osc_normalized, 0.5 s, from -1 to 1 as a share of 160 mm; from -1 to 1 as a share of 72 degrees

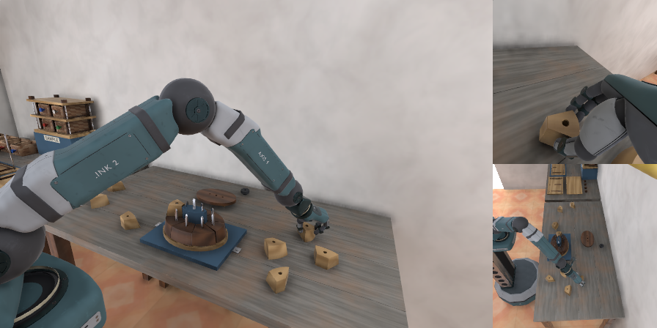R 658 -379 36, 34 18 -92, 47 -88 0, 36, tips 16 19 124, 24 71 125, 6 68 125. Base. Camera -93 -431 514, 88 33 -34, 36 -93 3

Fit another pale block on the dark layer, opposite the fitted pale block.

[-0.005, -0.012, 0.017, 0.000, 0.000, 0.000, 0.57, 0.000, 0.000, 0.000, 0.000, 0.000, 0.000, 0.000, 0.000, 0.000, 0.000, 0.000, 0.000]
